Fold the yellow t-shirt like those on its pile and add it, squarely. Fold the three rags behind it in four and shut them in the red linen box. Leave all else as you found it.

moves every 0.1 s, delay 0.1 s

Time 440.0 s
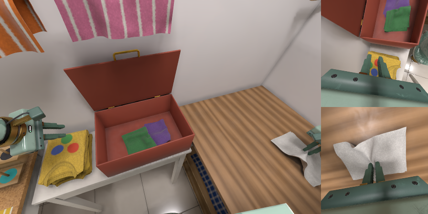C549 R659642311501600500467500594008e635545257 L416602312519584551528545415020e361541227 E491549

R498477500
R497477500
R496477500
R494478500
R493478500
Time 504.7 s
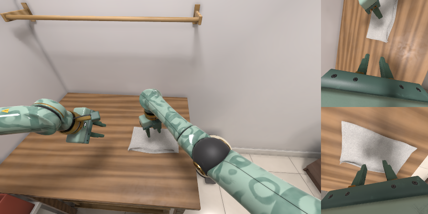C543 R491638351500600500592500539046e531579291 L442610334527585545495548413030e371539269 E500543

R501500502501519500500
R501500502500519500500
R501500501500520500500
R501499501500520500500
R500499501500518500500
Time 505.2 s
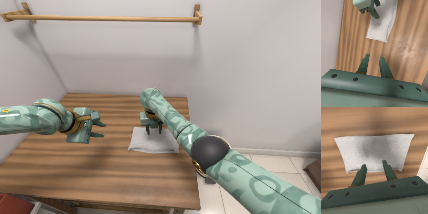C543 R492638352500600500600500504046e530579291 L442610334527585545495548413030e371539269 E500543

R500499501500511500500
hold
hold
hold
R502500499 B500500501
R505500500501501500500 B500500504
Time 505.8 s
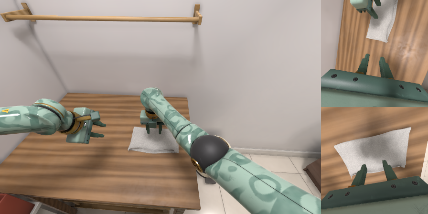C543 R492638353500600500600500494046e529578291 L442610334527585545495548413030e371539269 E500543

R507499500500502500500 B500500507
R509499500500502500500 B500500509
R512499500500502500500 B500500511
R515500500500503500500 B500500514
R517500500500504500500 B499501517
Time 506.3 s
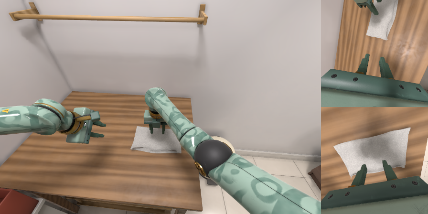C543 R497638353499600500599501490046e533583290 L442610334527585545495548413030e371539269 E500543

R519500500500504499500e514510499 B499501518
R520500499500504499500 B500500520
R522500500500504500500 B500500522
R523500499500504500500 B500500523
R523499498500505500500 B500501523
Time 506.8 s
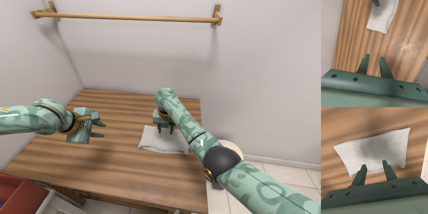C543 R508637353500600500598500483046e540589288 L442610334527585545495548412030e371539269 E500543

R523500498500505500500 B499501524
R524500498500505500500 B499500524
R524499497500505500500 B500500524
R525500497499505500500 B500500524
R523500497499504499500 B499501523
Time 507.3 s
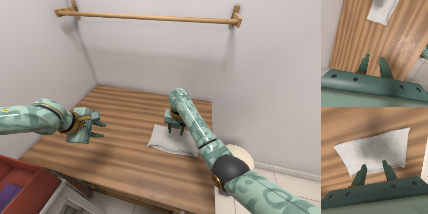C543 R521637352499600500596501474046e546594285 L442610334527585545495548413030e371539269 E500543

R521500496500504499500 B499501522
R519499496500504500500 B500500520
R519500496500504500500 B500500519
R518501497500504500500 B500500517
R514500497 B500500514
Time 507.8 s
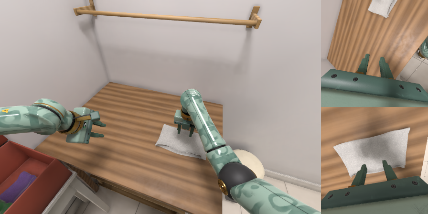C543 R531638350500600500594500467046e551598281 L442610334527585545495548413030e371539269 E500543

R511499497500502500500 B500500512
R509499497500502500500 B500501510
R507500498 B500500507
R504500499500501500500 B500500504
hold
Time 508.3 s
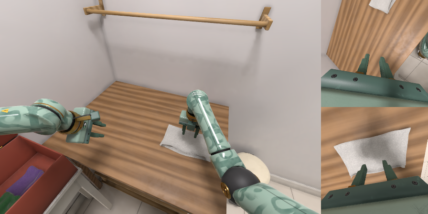C543 R536637349500600500593500464046e552600280 L442610334527585545495548413030e372539269 E500543

hold
hold
hold
R501499500e514498504
Re528495508
Re534492510
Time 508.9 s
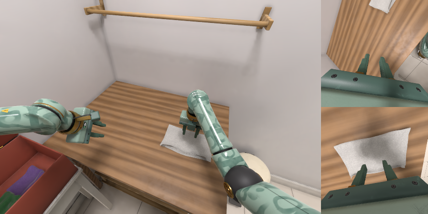C543 R536637349500600500593500464046e558599282 L442610334527585545495548413030e371539269 E500543

R501499500e533488511
Re532485512
R501499500e531481512
R501500500500501501500e528479512
Re525477512
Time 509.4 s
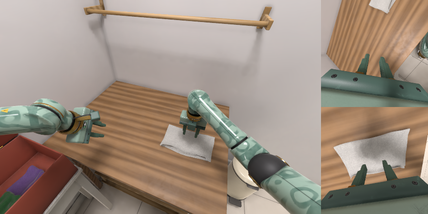C543 R535638349500600500593500464046e573591288 L442610334527585545495548413030e371539269 E500543

R501499500e523475513
R501498500500500500500e520474513
R501499500e517473513
R501499500e512476511
Re507486505
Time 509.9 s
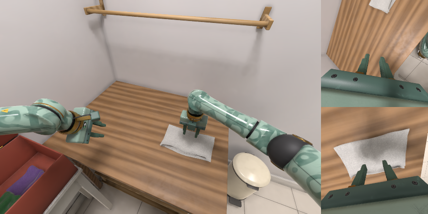C543 R535638349500600500593500464046e582578294 L442610334527585545495548413030e371539269 E500543

hold
hold
R500501500
R500509500500501500500
R499518499500502500500
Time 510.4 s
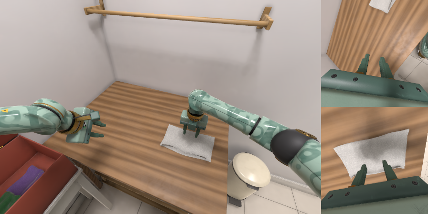C543 R536639349500600500593500464046e582577294 L442610334527585545495548413030e371539269 E500543

R499523498500503500500
R499524499
R500524499
R500522499501501500500
R499513499
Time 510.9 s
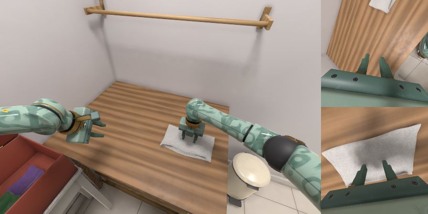C543 R535650349500600500592500461046e579582293 L442610334527585545495548413030e371539269 E500543

hold
hold
R501500500500500500500
hold
hold
R500502500
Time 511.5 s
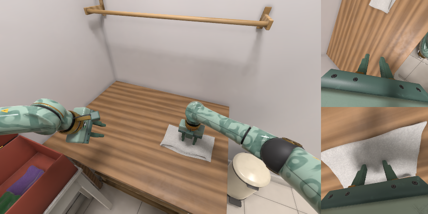C543 R535653349500600500592500460046e578583292 L442610334527585545495548413030e371539269 E500543

R500504500
hold
R499501499
hold
hold
R500501500
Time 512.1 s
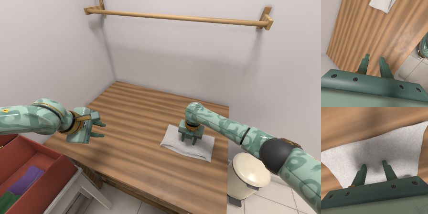C543 R535654349500600501592501460046e578584292 L442610334527585545495548413030e371539269 E500543

R500502499
R500502499
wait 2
R500502499500500500497
hold
R500502499499500500497
hold
R501502499500500499497
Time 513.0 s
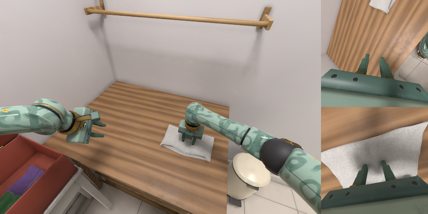C543 R535654349499600500592501460041e577584292 L442610334527585545495548413030e371539269 E500543

hold
R501502499500500500497
hold
R501502499499500500497
hold
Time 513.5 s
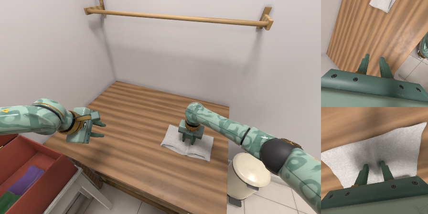C543 R535654349499600501592501460035e578584292 L442610334527585545495548413030e371539269 E500543

R500502499500500499497
hold
R501502499500500500497
hold
R501502499499500500497
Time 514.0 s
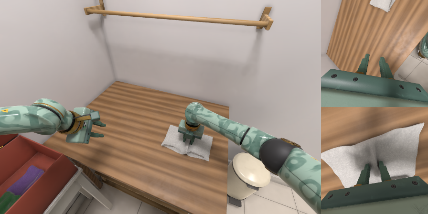C543 R535654349499600501592501460027e578584292 L442610334527585545495548413030e371539269 E500543

hold
R500502499500500499497
hold
R501502499500500500497
hold
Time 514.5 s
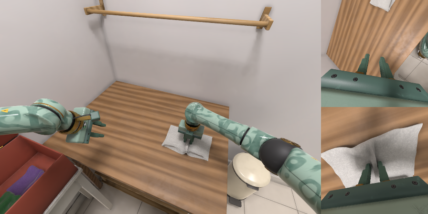C543 R535654349500600501592500460019e578584292 L442610334527585545495548413030e371539269 E500543

R501502499499500500497
hold
R500502499500500500497
hold
R501502499500500500497
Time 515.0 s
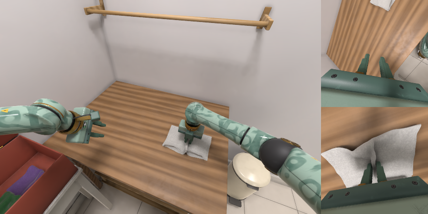C543 R535654349499600501592501460013e578584292 L442610334527585545495548413030e371539269 E500543

hold
hold
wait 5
R501502499500500499495
hold
hold
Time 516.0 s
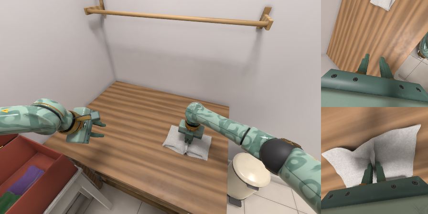C543 R535654349500600501592501460010e578584292 L442610334527585545495548413030e371539269 E500543

hold
R500502499499499500496
hold
hold
R501497499500500500500
R501491499
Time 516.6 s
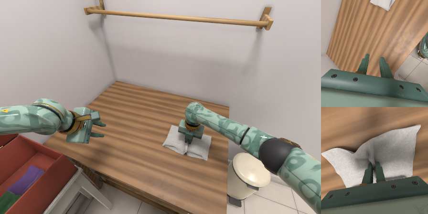C543 R535654349500600500592500461009e578583292 L442610334527585545495548413030e371539269 E500543

R500487500
R500486500
R500487499
R500488499
R500492500
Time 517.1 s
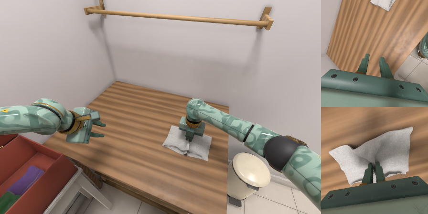C543 R535648349500600500592500461009e580582293 L442610334527585545495548413030e371539269 E500543

hold
hold
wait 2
R500504499
R500509499
R500512499
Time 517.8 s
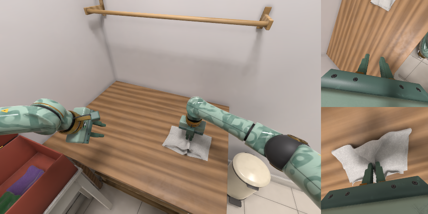C543 R535648349500600500592500461009e580582293 L442610334527585545495548413030e371539269 E500543

R500513499
R500512499
R500511500
R500507500
hold
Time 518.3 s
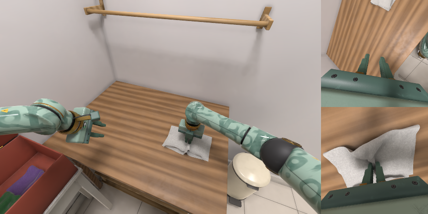C543 R535654349500600500592500461009e577584292 L442610334527585545495548413030e371539269 E500543

hold
hold
R500501499500500500521
hold
hold
hold
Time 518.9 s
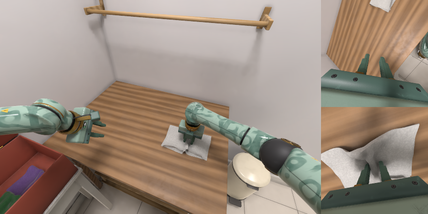C543 R535654349500600500592500461030e578584292 L442610334527585545495548413030e371539269 E500543

hold
hold
R500501500500500500520
hold
hold
R499501499
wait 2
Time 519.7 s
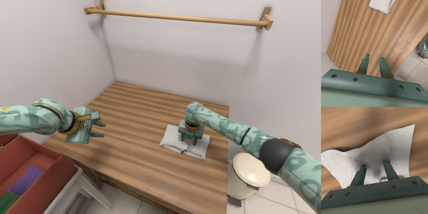C543 R535654349500600500592500461050e578584292 L442610334527585545495548413030e371539269 E500543

R500496499
R500492499
R500493500
hold
hold
hold
